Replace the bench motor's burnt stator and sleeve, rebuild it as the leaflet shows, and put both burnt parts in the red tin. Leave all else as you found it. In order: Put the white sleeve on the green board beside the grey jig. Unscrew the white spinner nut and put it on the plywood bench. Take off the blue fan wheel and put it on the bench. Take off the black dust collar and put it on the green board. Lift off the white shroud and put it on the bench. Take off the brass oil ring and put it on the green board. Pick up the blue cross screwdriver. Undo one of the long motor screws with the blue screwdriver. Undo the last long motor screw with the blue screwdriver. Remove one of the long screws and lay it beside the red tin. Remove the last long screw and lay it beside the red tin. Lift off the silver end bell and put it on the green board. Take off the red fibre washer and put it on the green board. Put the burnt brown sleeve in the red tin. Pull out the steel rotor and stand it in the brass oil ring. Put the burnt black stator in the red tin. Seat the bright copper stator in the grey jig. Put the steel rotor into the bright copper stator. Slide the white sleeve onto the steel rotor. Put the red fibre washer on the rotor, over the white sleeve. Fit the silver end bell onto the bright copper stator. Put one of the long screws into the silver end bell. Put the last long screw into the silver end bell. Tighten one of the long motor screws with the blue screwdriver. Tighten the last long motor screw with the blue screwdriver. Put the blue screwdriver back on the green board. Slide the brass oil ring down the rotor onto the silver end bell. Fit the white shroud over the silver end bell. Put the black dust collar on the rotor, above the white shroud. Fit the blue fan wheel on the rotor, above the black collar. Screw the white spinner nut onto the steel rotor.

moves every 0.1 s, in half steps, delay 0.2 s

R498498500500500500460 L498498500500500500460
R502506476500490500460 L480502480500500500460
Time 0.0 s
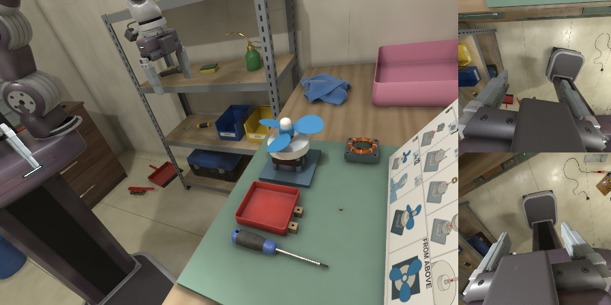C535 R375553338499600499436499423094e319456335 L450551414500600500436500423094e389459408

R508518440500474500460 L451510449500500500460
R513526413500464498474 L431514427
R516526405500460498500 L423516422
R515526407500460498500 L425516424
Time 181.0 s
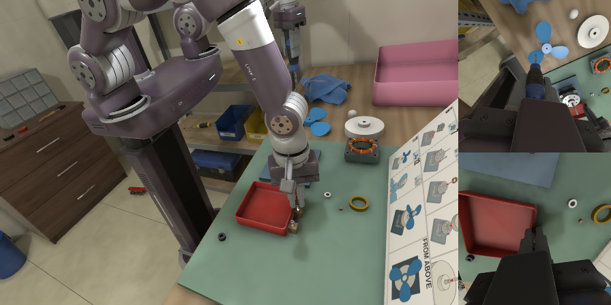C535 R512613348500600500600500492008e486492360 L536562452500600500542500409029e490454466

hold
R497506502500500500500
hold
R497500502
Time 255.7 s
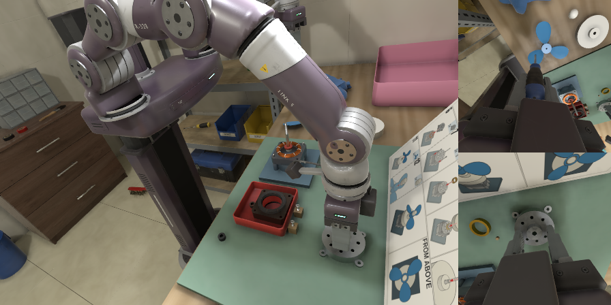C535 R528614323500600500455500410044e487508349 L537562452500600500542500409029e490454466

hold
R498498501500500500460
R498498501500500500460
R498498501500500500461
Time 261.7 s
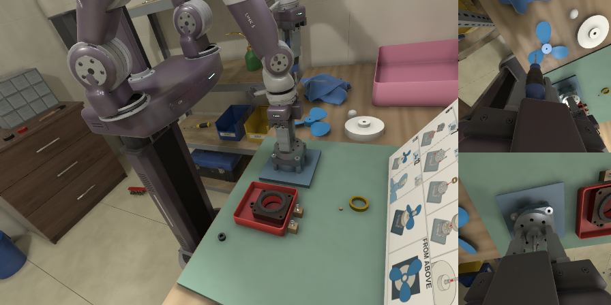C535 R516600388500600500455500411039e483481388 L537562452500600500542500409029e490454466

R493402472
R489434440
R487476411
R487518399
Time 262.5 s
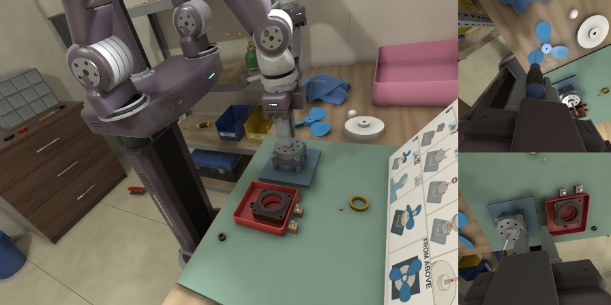C535 R513584366500600501455501411024e474470376 L537562452500600499542500409029e490454466

R484558403
R484560403
R486556409
R490536441
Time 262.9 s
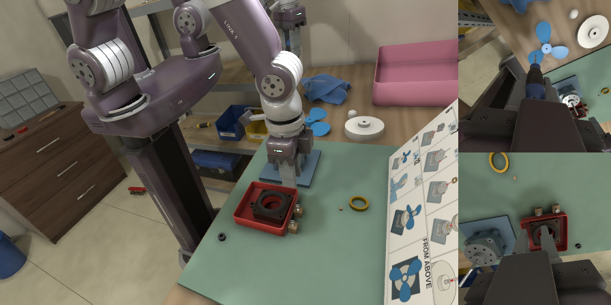C535 R511597347499600501455501411024e477481362 L537562452500600499542500409029e490454466

R494512478
hold
hold
hold
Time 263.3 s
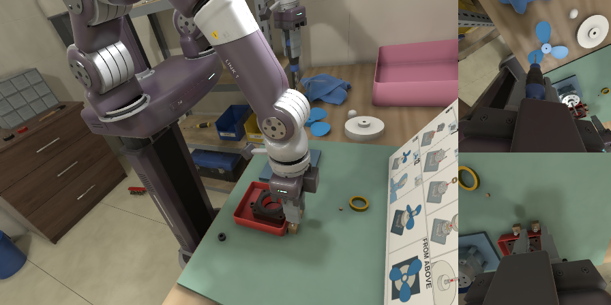C535 R509605334500600501455501411024e478488354 L537562452500600500542500409029e490454466

hold
R497524499
R497544502
R497542502
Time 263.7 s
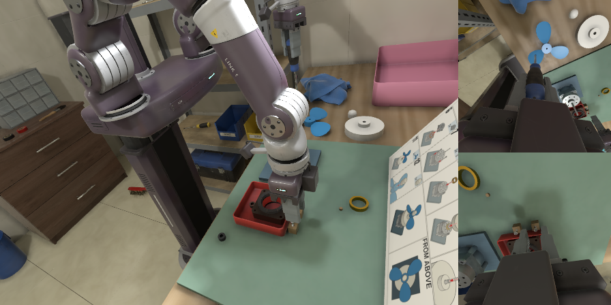C535 R509605334500600500455500411024e478488354 L537562452500600500542500409029e490454466

R498526501
R500512500
R498504501
R498500501
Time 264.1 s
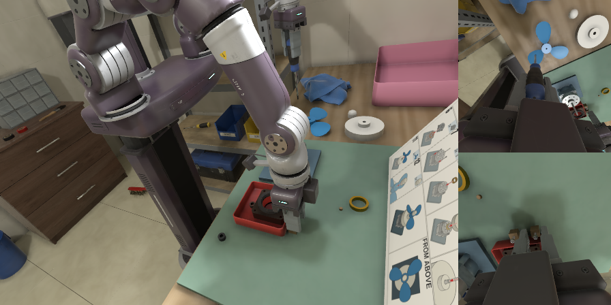C535 R509613334500600500455500411024e480495352 L537562452500600500542500409029e490454466

hold
R498498501500500500476
hold
hold
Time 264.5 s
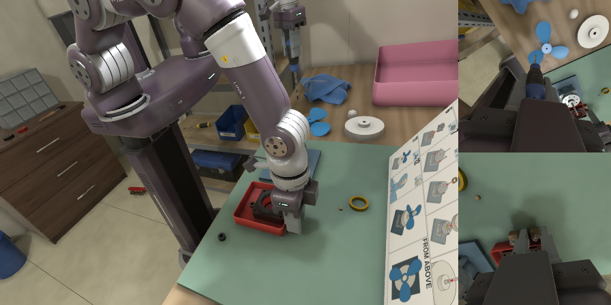C535 R509614334500600500455500411024e480495352 L537562452500600500542500409029e490454466

hold
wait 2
R498474501
R498448501
R498434501
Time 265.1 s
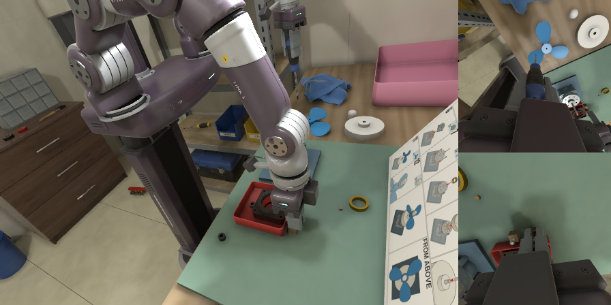C535 R509612334500600500455500411008e480494352 L537562452500600500542500409029e490454466

R499436507500504500500
R508444535500520500500
R517452566501536502500
R523464590503548501500
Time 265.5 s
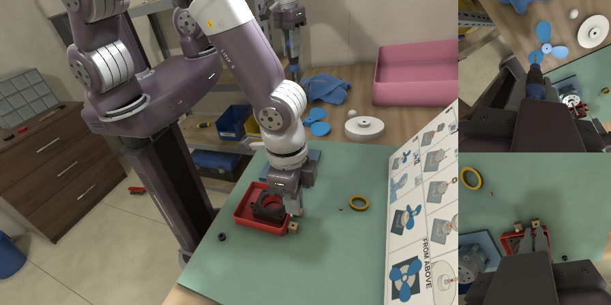C535 R509599337500600500449500414008e477483357 L536562452500600500542500409029e490454466

R527472600502554499500
R528476602502556499500
R529478603503556501500
R526488603503556501500
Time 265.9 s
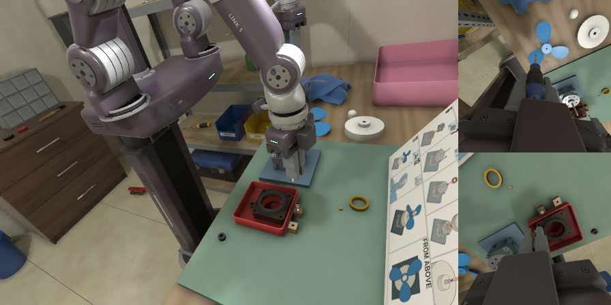C535 R514593354500600499425499434008e478478366 L537562452500600500542500409029e490454466

R524498595502552499500
R514502561502534499500
R505500525
hold
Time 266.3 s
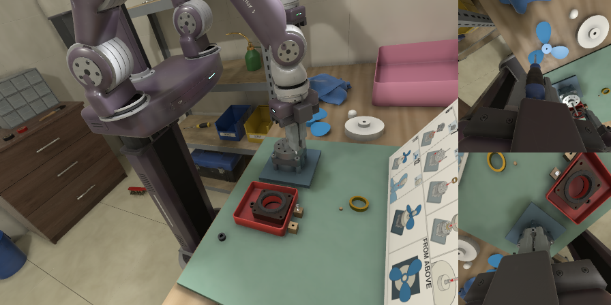C535 R520591374500600499406499467008e480477379 L537562452500600500542500409029e490454466

hold
hold
hold
R498510501502502499500
